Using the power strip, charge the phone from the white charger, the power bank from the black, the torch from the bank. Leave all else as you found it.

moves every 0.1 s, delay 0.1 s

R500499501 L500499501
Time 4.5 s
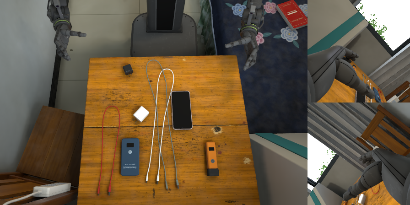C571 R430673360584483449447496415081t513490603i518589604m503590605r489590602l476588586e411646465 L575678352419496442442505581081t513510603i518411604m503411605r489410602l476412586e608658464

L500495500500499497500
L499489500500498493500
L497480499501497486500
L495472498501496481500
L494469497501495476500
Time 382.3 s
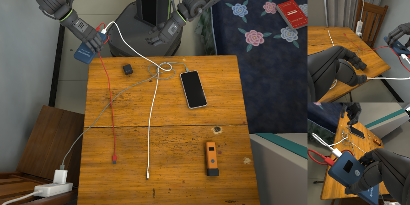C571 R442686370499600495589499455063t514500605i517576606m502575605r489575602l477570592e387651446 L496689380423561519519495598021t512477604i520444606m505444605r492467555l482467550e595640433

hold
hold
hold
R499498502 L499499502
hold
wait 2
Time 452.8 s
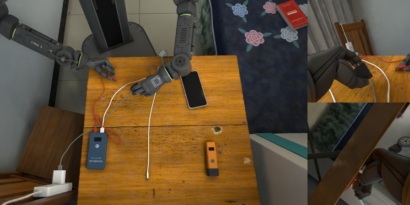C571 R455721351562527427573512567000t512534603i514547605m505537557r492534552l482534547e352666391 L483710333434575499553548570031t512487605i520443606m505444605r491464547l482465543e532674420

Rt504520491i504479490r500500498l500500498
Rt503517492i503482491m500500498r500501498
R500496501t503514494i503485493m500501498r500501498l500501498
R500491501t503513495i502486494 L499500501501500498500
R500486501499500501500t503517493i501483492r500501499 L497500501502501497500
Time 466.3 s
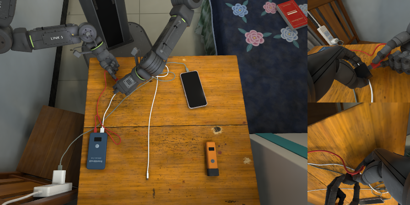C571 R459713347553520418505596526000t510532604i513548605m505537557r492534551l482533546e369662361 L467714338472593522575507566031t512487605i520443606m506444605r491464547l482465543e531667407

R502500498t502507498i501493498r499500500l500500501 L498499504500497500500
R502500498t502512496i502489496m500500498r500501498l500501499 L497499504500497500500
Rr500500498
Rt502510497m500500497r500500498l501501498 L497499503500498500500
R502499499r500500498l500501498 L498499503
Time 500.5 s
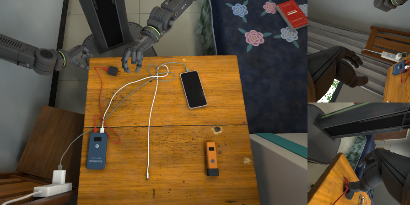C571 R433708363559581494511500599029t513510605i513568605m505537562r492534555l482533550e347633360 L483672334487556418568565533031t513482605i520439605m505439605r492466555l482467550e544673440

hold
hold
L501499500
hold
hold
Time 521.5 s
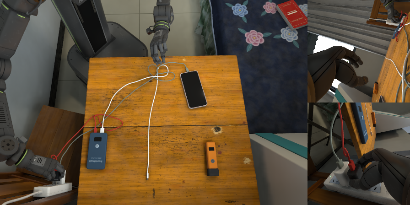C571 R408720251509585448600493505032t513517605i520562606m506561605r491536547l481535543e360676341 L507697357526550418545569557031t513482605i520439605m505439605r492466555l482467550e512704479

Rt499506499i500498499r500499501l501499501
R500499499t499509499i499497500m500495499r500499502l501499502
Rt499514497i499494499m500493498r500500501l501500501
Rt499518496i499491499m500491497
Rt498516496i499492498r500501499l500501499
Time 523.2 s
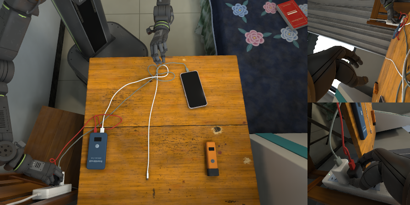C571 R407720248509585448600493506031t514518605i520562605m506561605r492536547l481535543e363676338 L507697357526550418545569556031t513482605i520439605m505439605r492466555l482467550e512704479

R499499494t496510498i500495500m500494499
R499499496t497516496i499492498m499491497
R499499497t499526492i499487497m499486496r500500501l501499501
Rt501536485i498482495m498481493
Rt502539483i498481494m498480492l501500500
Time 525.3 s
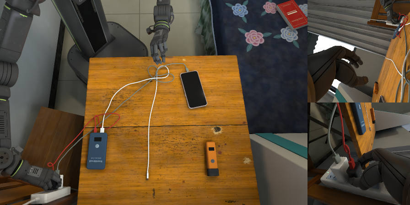C571 R407720243510585448600493506029t516520604i521562605m507562605r492536547l482535543e368675334 L507697357526550418545569556031t513482605i520439605m505439605r492466555l482467550e512704479

R498500495t499521494i498488498m498488497
Rt498516496i497490498m498490497
Rt497512498i498492499m499491498
Rt496510498i498492499m499492498
R498500496t497518495i498488498m499488497
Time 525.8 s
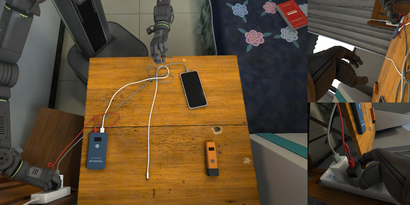C571 R406720243510585448600493506031t517519604i521563606m506562605r492536547l482535543e369675334 L507697357526550418545569556031t513482605i520439605m505439605r492466555l482467550e512704479

R498500495t499529489i498482495m498483494r500500501l500500501
R498500494t500537483i497478493m498478491
R497499493t500539481i497476493m498477491r499500500
R497499492
R497499491t500538481i496477493l500500499
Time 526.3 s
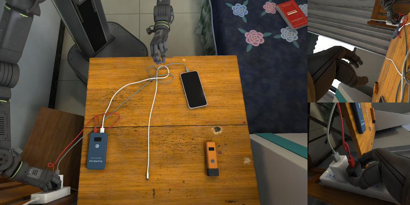C571 R406720242510585448600493506029t518521604i522563606m506562605r491536548l482535544e370675333 L507697357526550418545569556031t513482605i520439605m505439605r492466555l482467550e512704479

R497499491t499534485i496479494m498480493 L499500499
R497500491t498528489i497482495m498483494
Rt497522493i498485497m498485496
Rt496518495i498487498m498487497
R497500492t496516496i498488498m498488498
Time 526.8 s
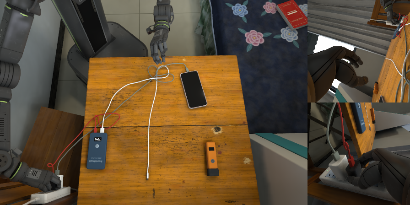C571 R406720242510585448599493507030t519521604i521564606m508563605r491536547l482535543e371674332 L507697358526550417545569556031t513482605i520439605m505439605r492466555l482467550e512705479

hold
Rt496520494i497486497m497486497
Rt497530488i497481495m496482494
R498500493t498534485i496478494m496479493
R498500495t499537482i496477493m496478492
R499501497t499538481i497476492m497477491
R500501499t499537482i497476493m497477492
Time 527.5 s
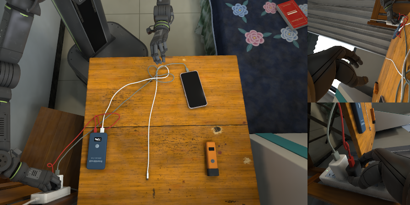C571 R406720242510585448599493507030t519521604i521563606m508563605r491536547l482535543e371674332 L507697357526550417545569556031t513482605i520439605m505439605r492466555l482467550e512705479

R501501502t499534485i498478494m497479493
R502501505t498529488i497481495m497482494
R502500507t498525491i498484496m499485495
R502500510t498521493i499487497m499487496
R502499510t498518495i500489498m499489498
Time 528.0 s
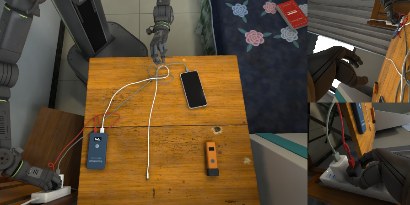C571 R407720243509585448600493506030t517520604i519563605m506562605r491536547l481535543e368675334 L507698357526550418545569556031t513482605i520439605m505439605r492466555l482467550e512705479

R502499510t498516496i499490498m499490498
R502499509t498518495
R502499508t499525492i499487497m499488496e491498505
R501499506t500532488i499483496m499484495
R501499507t502537484i498480495m499481493
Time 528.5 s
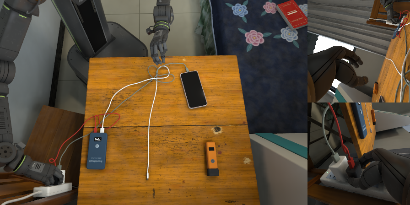C571 R408720247509585447600493506031t517519604i520563605m506562605r491536547l481535543e364676337 L507697357526550418545569556031t513482605i520439605m505439605r492466555l482467550e512705479

Rt501529489i498485496m499485495r500501499
Rt501526491i499487497m498487496
Rt500524492i499488497m499488496
Rt500522494i499489498m499489497
Rt500519494i499491498m500491497
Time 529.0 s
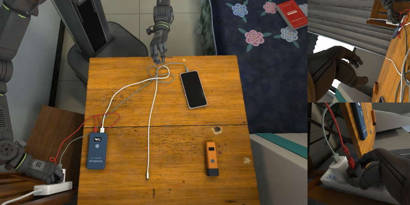C571 R408720248509585447600493505030t516519605i520562605m505561605r491537547l481535542e362675338 L507698357526550418545569557031t513482605i520439605m505439605r492466555l482467550e512704479

Rt500517496m499491498
Rt500516496i500492499m500492498
Rt500515496i500493499m500493498
Rt500506499i500497500m500497500
Rt500499500i500501500m500501500
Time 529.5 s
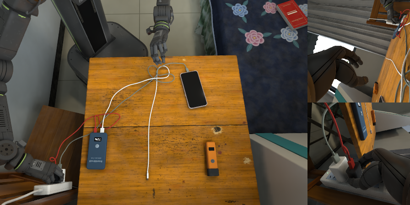C571 R408720248509585447600493505031t516518604i519562606m506562605r491537547l481535542e362675338 L507698357526550418545569557031t513482605i520439605m505439605r492466555l482467550e512704479

Ri500501500m500501500
Rt500499500i500502500m500502500
Rt500499500i500503500m500502500
Rt500495500i500505500m500505500r500500501l500500501
Rt499490500i500510500m500510500r500499503l500499503
Rt498491500i500507500m500507500r500498505l501498503
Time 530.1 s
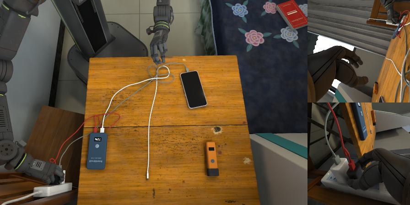C571 R408720248509585447600493505039t516515605i519566606m506565606r491537547l481535543e362675338 L507697357526550418545569557031t513482605i520439605m505439605r492466555l482467550e512704479

Rr500499503l500499503
Rt498498500r501498503l500500502
Ri500499500r501499503l500500501
Rr500499504l501500501
Rl501499503
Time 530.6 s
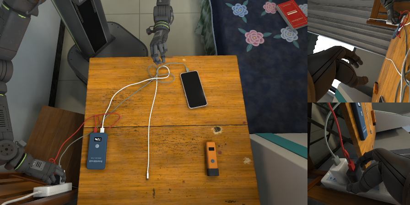C571 R408720248509585447600493505054t513506605i519573606m506572606r492534553l481533547e362675338 L507698357526550418545569557031t513482605i520439605m505439605r492466555l482467550e512704479

hold
hold
R499491507l500500501
R499483512
R498475517
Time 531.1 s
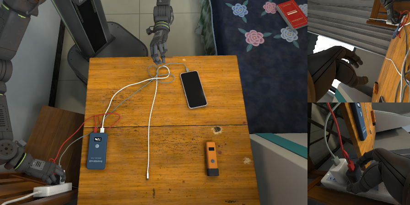C571 R408720249509585448600493505054t513506605i519572606m506572606r491534555l482533550e361675339 L507698357526550418545569557031t513482605i520439605m505439605r492466555l482467550e512704479

R498470521
R498464524
R499459526
R501454530
R503452533
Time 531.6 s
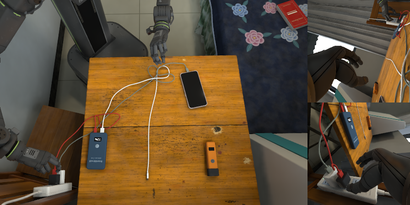C571 R407706258509584447600493505054t513506605i519572606m506572606r491534555l482533550e352671344 L507698357526550418545569556031t513482605i520439605m505439605r492466555l482467550e512704479

R507456535
R510463534
R511472530
R509479523
R506487515
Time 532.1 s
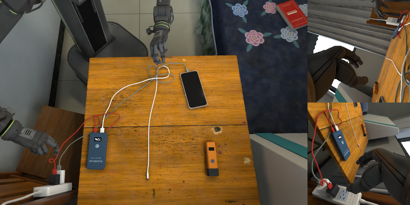C571 R410691270509584447600493505054t513506605i519572606m506572606r491534555l482533550e346669351 L507697357526550418545569556031t513482605i520439605m505439605r492466555l482467550e512704479

hold
R501497504
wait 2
R500498501 L500499501
R500494501e499492500 L500494501e500495500
R500486501e499483500 L500486501e500486500
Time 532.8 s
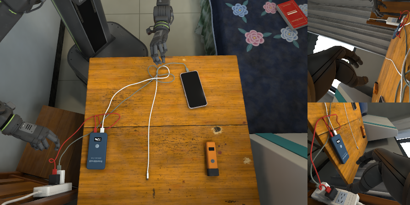C571 R412689273509585447600493505054t513506605i519572606m506572606r491534555l482533550e345670352 L507697357526550418545569557031t513482605i520439605m505439605r492466555l482467550e512704479

R500476501e499475500 L500476501e500477500
R500470501e500471499 L500470502e501472500
R500468501e500470499 L500468501e501471499
R500471501e500471500 L500472501e500472500
R500479502e500478501 L500480501e500478500
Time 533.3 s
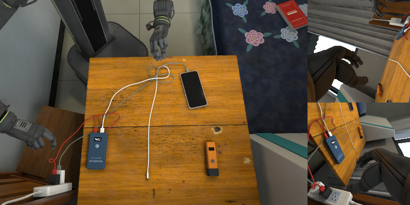C571 R412680273509585447600493505054t513506605i519572606m506572606r491534555l482533550e345661352 L507689357526550418545569557031t513482605i520439605m505439605r492466555l482467550e512696479

hold
hold
R500498501
hold
hold
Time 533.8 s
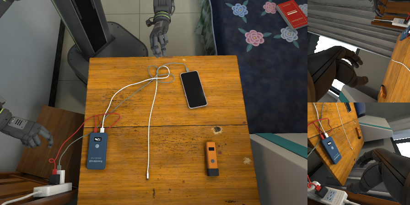C571 R412675273509585448600493506054t513506605i519572606m506572606r491534555l482533550e345655352 L507684357526550418545569557031t513482605i520439605m505439605r492466555l482467550e512691479

B502502500
B508508499
B517517498
B526525498
B533532497
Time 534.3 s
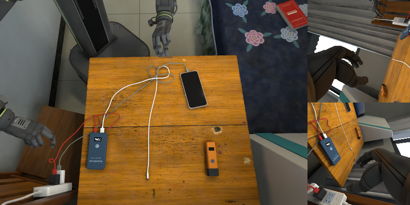C571 R415675273509585447600492505054t513506605i519572606m506572606r491534555l482533550e349655352 L511684357526550418546569556031t513482605i520439605m505439605r492466555l482467550e517691479

B539538496
B543542496
B545544496
B545545496
B544543496
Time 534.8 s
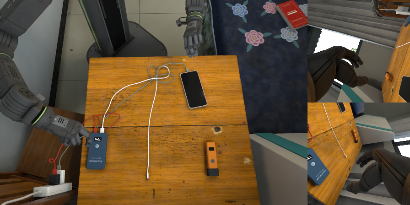C571 R444675274508585447600493504054t513506605i519572606m506572606r491534555l482533550e378655354 L541684357525550417546569556031t513482605i520439605m505439605r492466555l482467550e547691478

B540540496
B535535496
B529528497
B522521498
B513513499
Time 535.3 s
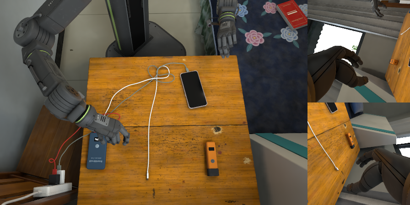C571 R471675275507585447600493502054t513506605i519572606m506572606r491534555l482533550e406655356 L569684356523550417547569555031t513482605i520439605m505439605r492466555l482467550e577691477

hold
hold
hold
hold
hold
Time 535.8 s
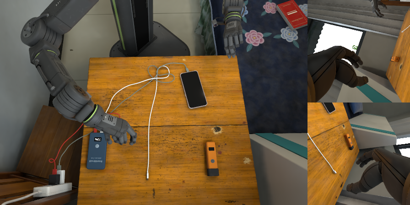C571 R474675275508585447600492502054t513506605i519572606m506572606r491534555l482533550e410655356 L572684356524550417547569555031t513482605i520439605m505439605r492466555l482467550e581691477

hold
hold
hold
R510503500501500500500i500501500m500501500 L505499507500498500500t500495500i500503500m500503500
R522508499502500501500 L511499514500497500500i500504500m500505500
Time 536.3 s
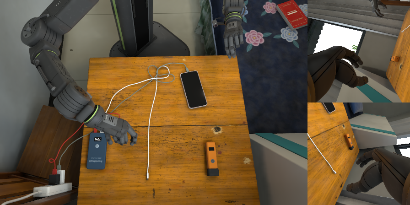C571 R475675275507585447600493502054t513506605i519572606m506572606r491534555l482533550e410655356 L573684356523550417547569555031t513482605i520439605m505439605r492466555l482467550e582691477

R536514497504500501500 L519498523500495500500t500498500i500500501m501500500
R546518496505500501500 L524498529500493500500t501487497i499506499m500505499r500500499l500500499
R550519496505500501500 L526497532500492500500t500499500i500502500m500502500r500501500l501500500
R551520496505500501500e519456461 L527497532500492500500t500491498i500506499m500505499r500500499l500500499
R545518496505501501500e522452462 L525497531499493500500t499505501i501499500m500500501r500500501l500500501
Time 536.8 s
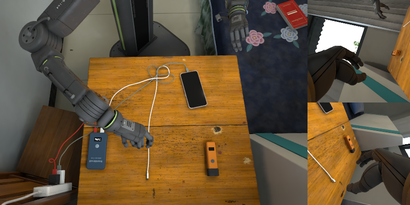C571 R488681273506587452600494502055t513506605i519573606m506573606r491534555l482533550e414649347 L580683364529551419543569558015t513472604i519445605m505444605r492466555l482467550e581690486

R536516496504501501500e523472470 L523498527499493500500
R529513496504501501500e523506482 L519498524500494500500
R527511497e525530489 L517499521500495500500m500499500
R529511497503500500500 L516499520500495499500
R538514497504500501500 L520498524500494500500
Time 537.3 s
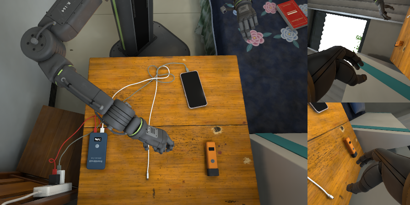C571 R502688271504590457600496501055t513506605i519573606m506573606r491534555l482533550e423642336 L589683374536551421538569562020t512477604i520444605m505444606r492466556l482467551e579687496

R549519496505500501500 L527498532500492500500
R559522495506500501500 L533497539500490500500
R565524494506500502500 L536497542500489500500
R567525494507500502500 L536497543500489499500
R567525494507500502500 L536497543500489499500
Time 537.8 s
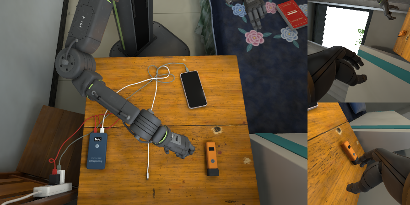C571 R522696269503593465600497500055t513506605i519573606m506573606r491534555l482533550e442659331 L600682387544551426530569566021t512477605i520444605m505444605r492466556l482467551e577682507

R564525495506500502500 L534497540499490499500
R559523495505500501500 L530497536499491500500
R550519496504501501500 L525498530500492500500
R539515498504501501500 L520498524500494500500
R526511499 L513498517500495500500
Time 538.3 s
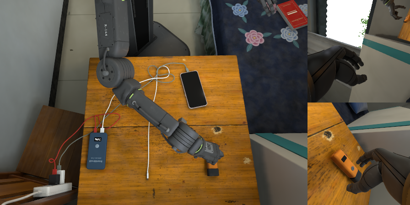C571 R547706266501596474600499500055t513506605i519573606m506573606r491534555l482533550e472663328 L614681402554550432522569569021t512477605i520444605m505444605r492466556l482467551e573675519

L507499510
hold
hold
hold
hold
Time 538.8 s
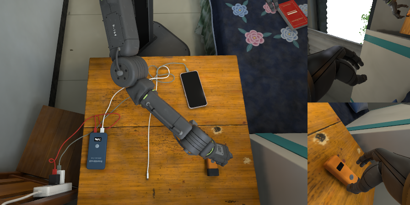C571 R554709266500597476600500499055t513506605i519573606m506573606r491534555l482533550e481662328 L618681406556550435519569570021t512477605i520444605m505444605r492466556l482467551e572674521

hold
hold
R499500499
hold
hold
R499499500
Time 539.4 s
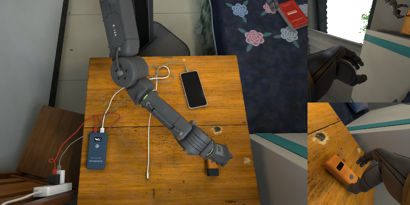C571 R554710266500597476600500499055t513506605i519573606m506573606r491534555l482533550e481662328 L618681406556550435519569570021t512477605i520444605m505444605r492466556l482467551e572674521

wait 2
R499503506500499500500
R499509511
R499516513500498500500
R499520512
R499520508
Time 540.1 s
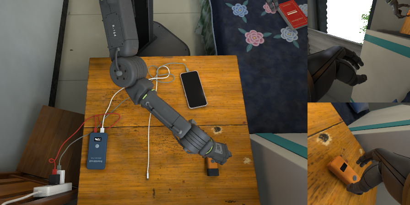C571 R554712268500597476600500500055t513506605i519573606m506573606r491534555l482533550e479664329 L618681406556550435519569570021t512477605i520444605m505444605r492466556l482467551e572674521

R499518505
R499512502
hold
hold
hold
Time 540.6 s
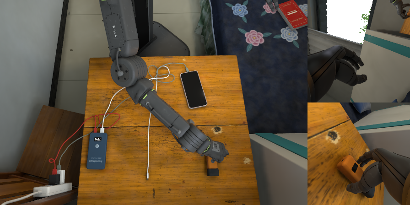C571 R553719270500597476600500501055t513506605i519573606m506573606r491534555l482533550e480667331 L618681406556550435519569570021t512477605i520444605m505444605r492466556l482467551e572674521

hold
Rt500504500i500497500m500494500
Rt500510500i500492500m500489500
Rt500511500i500490500m500488500
Rt500509500i500490500m500494500
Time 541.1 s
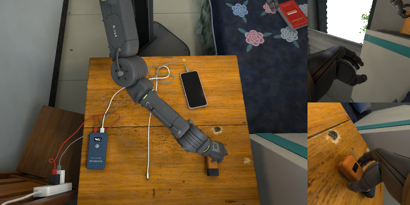C571 R553719270500597476600500501042t513512605i519568606m506565606r491534555l482533550e480667331 L618681406556550435519569570021t512477605i520444605m505444605r492466556l482467551e572674521

Rt500503500m500497500
Rt500506499i500495499m499495499
Rt502523493i499489497m499487495r500500498l500500498
Rt503533487i499484495m499483493l501500498
Rt502525492i499488497m500487495r500500497
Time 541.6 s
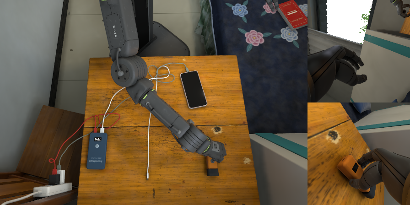C571 R553719270500597476600500501029t513518605i519560605m505560605r491534555l482533549e480667331 L618681406556550435519569570021t512477605i520444605m505444605r492466556l482467551e572674521

Rt500516496i499492498m500491497l501501498
Rt500511498i499495499m500494498r500500498
Rt500508498i500497499m500495498r500500498l500500498
Rt500505499i500498499m500497499r500500498l500500498
Rt499503499i500499499m500498499r500500498
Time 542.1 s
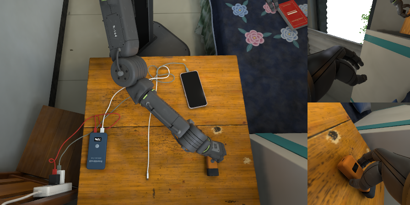C571 R553719270500597476600500501030t513518604i520560605m506560605r492533551l482533546e480667331 L618681406556550435519569570021t512477605i520444605m505444605r492466556l482467551e572674521

Rt499503500i500499500r500501498l500501499
Rt500507499i500497500m499496499
Rt501514497i499494499m499493498r500501499
Rt502519495i499491498m499490497r500501499l500501499
Rt501517496i499493499m500491498
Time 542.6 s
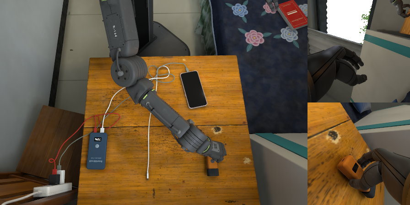C571 R553719270500597476600500501030t513518604i520560605m505560605r492534549l482534545e480667331 L618681406556550435519569570021t512477605i520444605m505444605r492466556l482467551e572674521

R500498501i499491498m500490497r500501499
Rt501514497i500492499m500491498r500501499l500500499
Rt500511498i500494499m500493498r500501499
Rt500508498i500496499m500495498
R499497501t500507499i499497499m500495499
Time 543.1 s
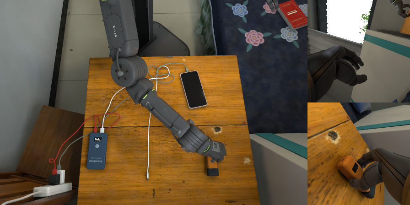C571 R554719270500597476600500501029t513517604i520560605m505559605r492536548l482535543e480667331 L618681406556550435519569570021t512477605i520444605m505444605r492466556l482467551e572674521

R499488501t500509498i499496499
R499475501t501515497i499494499m500493498
R500460505502501499500t501521494i499491498m499490496
R500450511505502497500t501520495
R502452526512504492500t501519495
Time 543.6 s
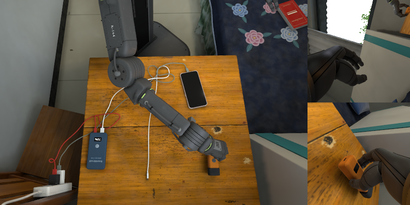C571 R554713270500597476600500501029t513518604i519560605m506559606r492536548l482535543e478665330 L618681406556550435519569570021t512477605i520444605m505444605r492466556l482467551e572674521

R502460541519506488500t501518496m500490497
R503471554525508485500t501517496i500492498m500491497
R503479560528509484500t501515497
R503484562530510483500t500514497i500494499m500492498e470520515
R503486564530510482500t500512498m500493498r500500499
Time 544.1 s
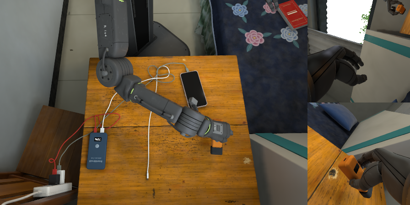C571 R556698286515599499598485490029t513517604i520559605m505559605r492536548l482535543e468668331 L618681406556550435519569570021t512477605i520444605m505444605r492466556l482467551e572674521

R504487564531510482500t500512498i499495500
R503487564531510482500t501510498i499496499m500494498
R504487564531509482500t501509498i499497499m500495498
R503488565530509482500t501507499i500498500m500496499r500500501
R503488565530510482500l501500501
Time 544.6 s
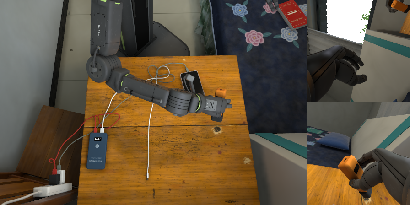C571 R559692315543583537589470465030t513517604i519559605m506559606r492536547l482535543e457677340 L618681406556550435519569570021t512477605i520444605m505444605r492466556l482467551e572674521

R504489565530510482500t501513498i500495499m500494498
R504489565530510482500t501514497i499494498m499493497
R504489565530509482500t501511498i499495499m499494498
R504489565530509482500t500509498i500497499l500500499
R504489564529510482500t501511498i500496499m500494498r499500499
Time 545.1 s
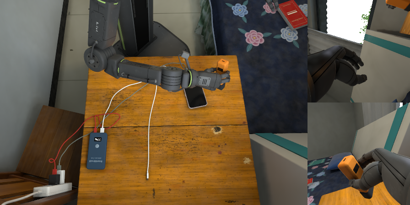C571 R561687339564553555576468443030t513517605i519559605m505559605r492536548l482535544e449689357 L618681406556550435519569570021t512477605i520444605m505444605r492466556l482467551e572674521

R504489561528509483500t501512498i500495499
R503490556525508485500t501516497i499494499m500492498
R503492546521507488500t501517496i499493499m500492497
R502493535516505490500t501515497
R501495522510503494500t501513497i500494499 L499499500
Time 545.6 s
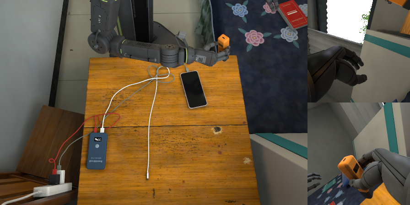C571 R564682364580513559560478423029t513517604i519559605m505559606r491536547l482535543e448698383 L618681406556550435519569570021t512477605i520444605m505444605r492466556l482467551e572674521

Rt501511498i500495499m500494498
Rt501510498i500496499
Rt501509498i500497499m500495498
R499499501500500499500m500495499
Rt501512498i499496500e501500504
